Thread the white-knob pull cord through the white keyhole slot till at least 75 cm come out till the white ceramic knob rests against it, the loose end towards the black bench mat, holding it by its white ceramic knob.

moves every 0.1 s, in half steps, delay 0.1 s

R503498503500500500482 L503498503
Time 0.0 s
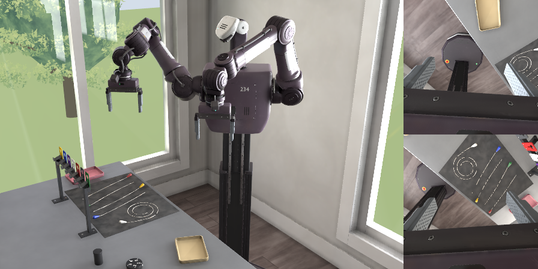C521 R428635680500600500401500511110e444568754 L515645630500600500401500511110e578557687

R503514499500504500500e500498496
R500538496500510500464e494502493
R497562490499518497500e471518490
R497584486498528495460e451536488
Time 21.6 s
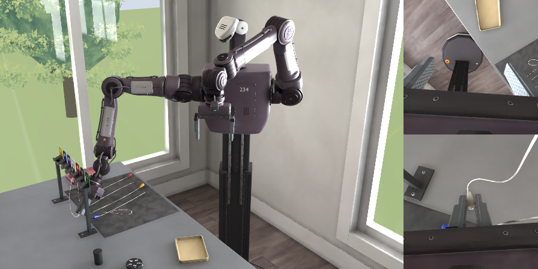C521 R375745671462572442416500555013e411621725 L515645630500600500401500511110e578557687

R578476495500524500500
R578482493500528500500
R580486494500530500500
R581488497500532500500e496526524
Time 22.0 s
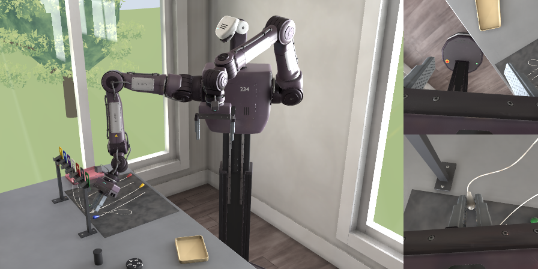C521 R392740669453572449427500568013e411615721 L515645630500600500401500511110e578557687

R581490497500534500500e494546541
R581492498500534500500
R582492495500534500500
R582494499500532500500
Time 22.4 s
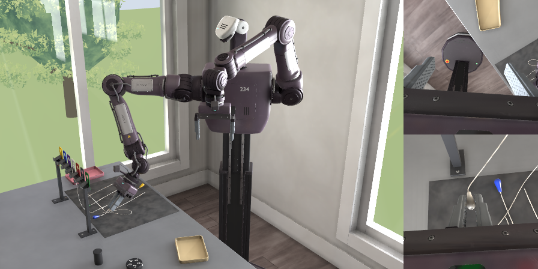C521 R409738668441572463446500584013e411624730 L515645630500600500401500511110e578557687

R582496501500532500500
R582498501500530500500
R586502501500528500500
R586508501500526500500
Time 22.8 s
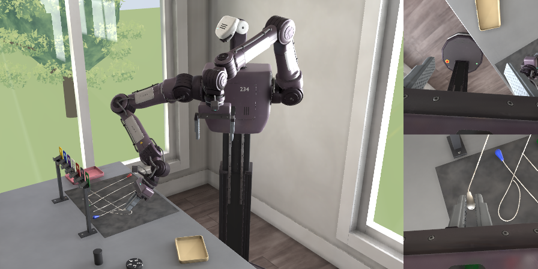C521 R427737667434572478468500595013e417651741 L515645631500600500401500511110e578557687

R580518500500518500500
R568530504499510502500
R525538508
R478542511
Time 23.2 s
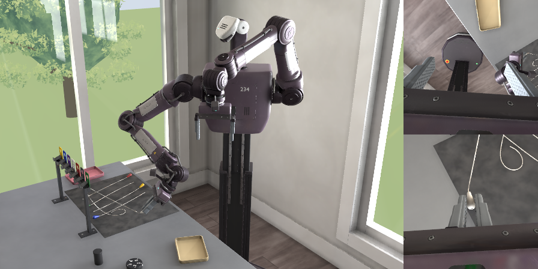C521 R444741667431572487482500598013e425667734 L515645630500600500401500511110e578557687

R459536511501500498500
R461526510
R471516508
R481510503
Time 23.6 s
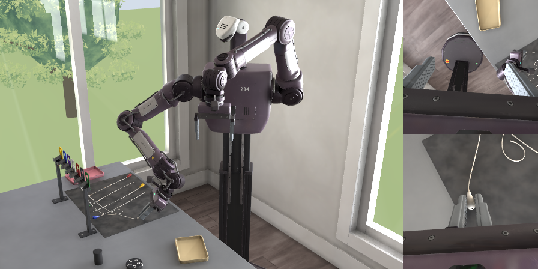C521 R437749669432572488483500598013e423665733 L514645631500600500401500511110e578557687

R491504501
R499500502
hold
hold
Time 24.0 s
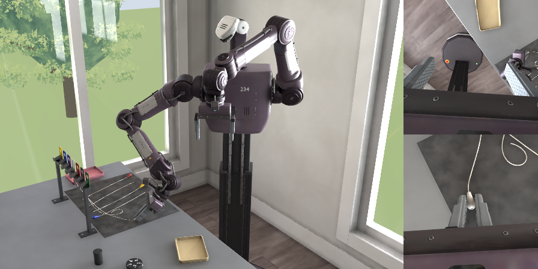C521 R434751669432572488483500598013e422664734 L515645630500600500401500511110e578557687

hold
hold
hold
hold
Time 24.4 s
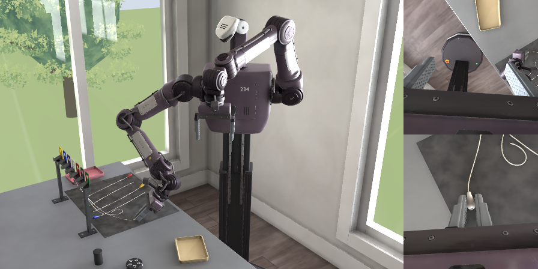C521 R434751669432572488483500598013e422664734 L515645631500600500401500511110e578557687

hold
hold
R502498501500500500511
hold
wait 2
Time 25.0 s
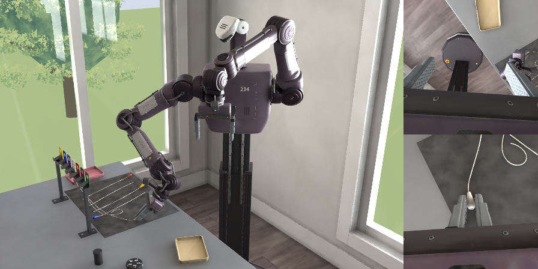C521 R434751669432572488483500598013e423664734 L515645630500600500401500511110e578557687

hold
hold
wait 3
R503496503
R505478504
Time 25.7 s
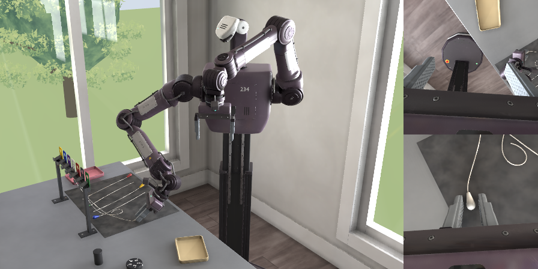C521 R434751669432572488483500598024e423664734 L515645630500600500401500511110e578557687

R506460502500496500500
R504462495502472496500
R506472490502448490500
R506482490505440487500
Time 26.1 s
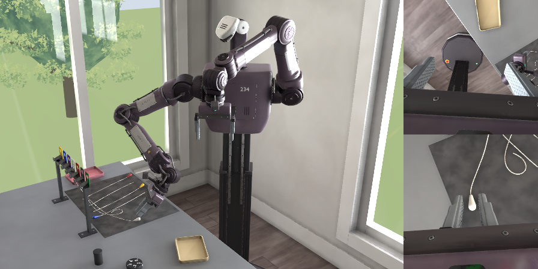C521 R435744668436574479468500595024e420659736 L515645631500600500401500511110e578557687

R505490493507440488500
R503490497508438490500
R505488498510432491500
R509490499511428489500
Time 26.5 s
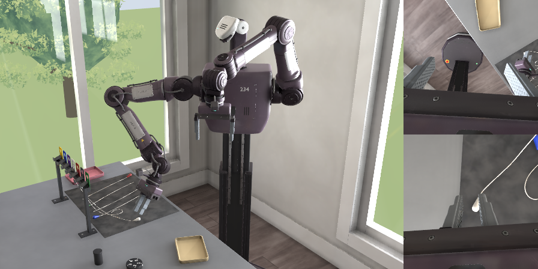C521 R436742666458581458429499570024e412636731 L515645630500600500401500511110e578557687

R507490499513428490500
R507490499516430493500
R504492500515430495500
R504494502516428498500e503460499
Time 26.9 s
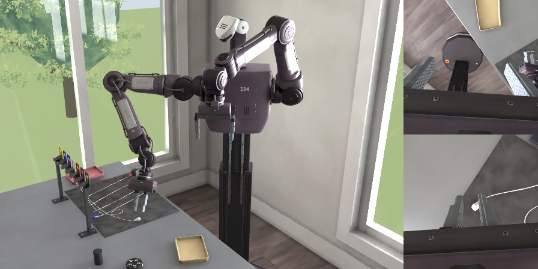C521 R437740666488587452403499523024e411620734 L515645631500600500401500511110e578557687

R504492502515428500500
R502492505516428502500
R500492504516430504500
R500492506515430506500
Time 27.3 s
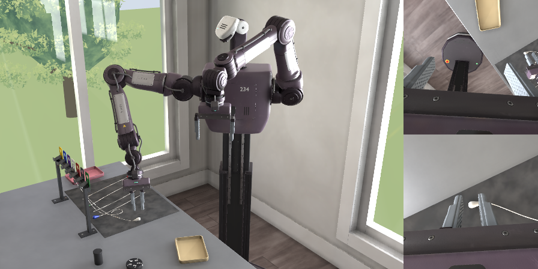C521 R437739666512592463405499468024e412614733 L515645630500600500401500511110e578557687

R500492506514430508500
R496494505513428510500
R493494506512428513500
R491494505509430515500
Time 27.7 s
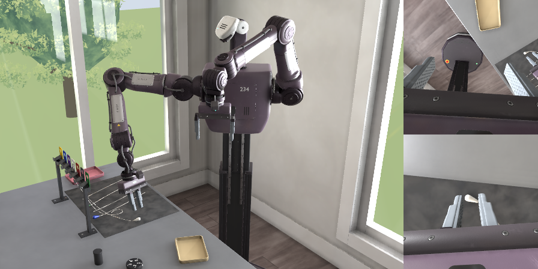C521 R436737667520596482435500424024e411617733 L515645630500600500401500511110e578557687

R491494505507430514500
R490496504505428515500
R486496503504428517500
R484498502501430518500
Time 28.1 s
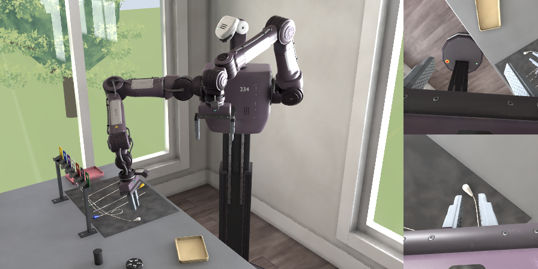C521 R433737667515599497484499401024e411626731 L515645630500600500401500511110e578557687

R483498499499430517500
R487498501499446513500
hold
R501500503499496502500
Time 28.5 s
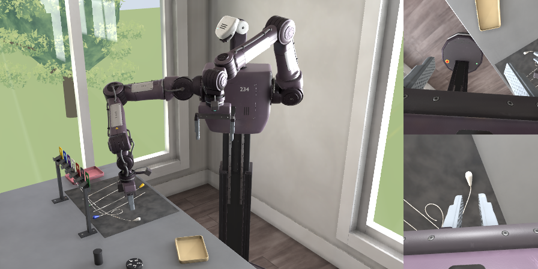C521 R430736667505600502528500404024e411632729 L515645630500600500401500511110e578557687

hold
hold
hold
R502518501500498500497
R502540501500494500500
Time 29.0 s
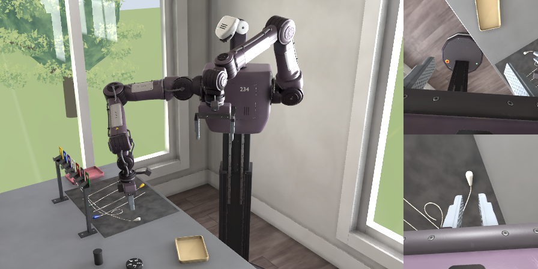C521 R430737667505600501528500404024e411632729 L515645630500600500401500511110e578557687

R503550503500494500500
R504548502499496502500
R504542502
R503534503
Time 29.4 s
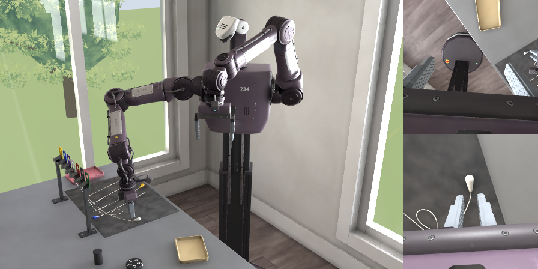C521 R430747667505600502531500405021e412639728 L515645630500600500401500511110e578557687

R503522503
R504514502
hold
R501500503
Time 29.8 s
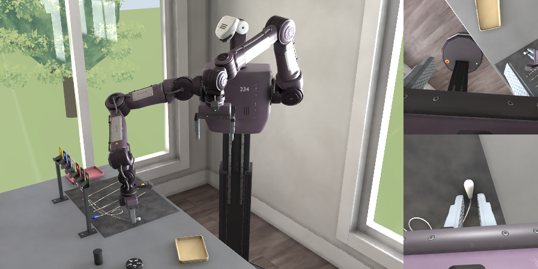C521 R430753667505600502532500405021e413644727 L515645630500600500401500511110e578557687

hold
hold
R503498503500500500486
hold
hold
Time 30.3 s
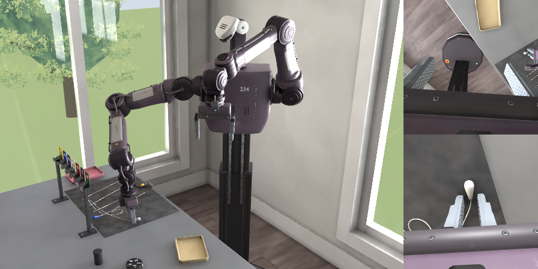C521 R430753667505600502531500405021e413644727 L515645630500600500401500511110e578557687

R502498501
hold
hold
R511484500
R525468497
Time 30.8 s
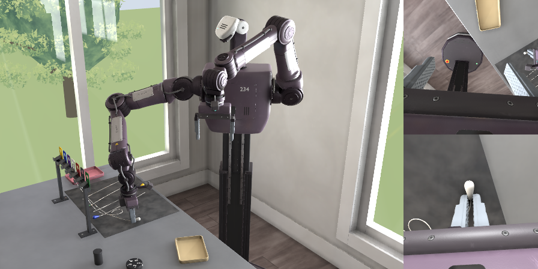C521 R431753667505600502531500405007e413644727 L515645630500600500401500511110e578557687

R544456492500502496500
R565452490501506492500
R581456486505508489500
R593462484505508487500
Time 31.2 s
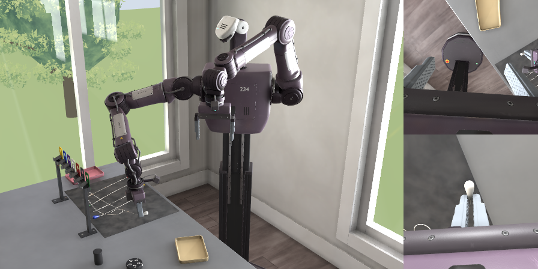C521 R441744665509600502529500404007e413642727 L515645631500600500401500511110e578557687

R596468483504510484500
R597474484505512483500e514536471
R599480484503512482500e513524464
R600480483503512482500e511520461
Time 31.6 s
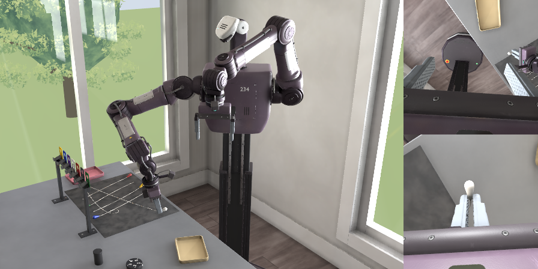C521 R462737661521598504521500402007e415650721 L515645630500600500401500511110e578557687

R602482483504512480500
R603484482504514480500
R603484482502514479500
R601484481502514479500
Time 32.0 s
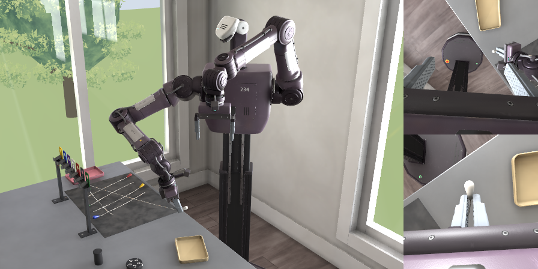C521 R484734656536593504511500401007e419656714 L515645630500600500401500511110e578557687

R600484483502514479500
R601484481500514478500
R601486481499512480500
R601486481499512480500
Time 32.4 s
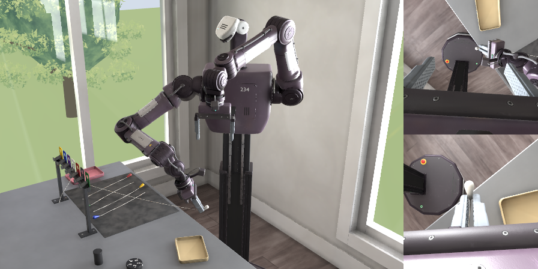C521 R506731651550587500500500400007e425665709 L515645630500600500401500511110e578557687

R601484481498514480500
R599484480499514482500
R598484482498512484500
R599482480498510484500
